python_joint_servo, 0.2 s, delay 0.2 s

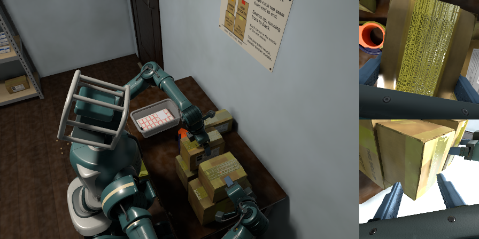R joints 124 90 -101 102 -39 79 6, 398 -330 1044, 26 79 -56, -34 61 71, 58. L joints 120 2 -94 89 -75 87 87, 413 -78 986, 25 1 -97, 1 -100 0, 98. Torso joints 261. Base. Camera 43 -683 1895, 28 63 -73, 91 -42 -2
right.servo_j([2.164, 1.563, -1.768, 1.779, -0.674, 1.381, 0.098])
right.gripper.move(0.058)
left.servo_j([2.092, 0.032, -1.645, 1.555, -1.303, 1.517, 1.517])
left.gripper.move(0.098)
torso.move(0.261)
base.move(0.000, 0.000, 0.000)

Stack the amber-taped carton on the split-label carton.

right.servo_j([2.163, 1.562, -1.769, 1.778, -0.674, 1.381, 0.097])
left.servo_j([2.070, 0.024, -1.664, 1.571, -1.326, 1.492, 1.535])
left.gripper.move(0.094)
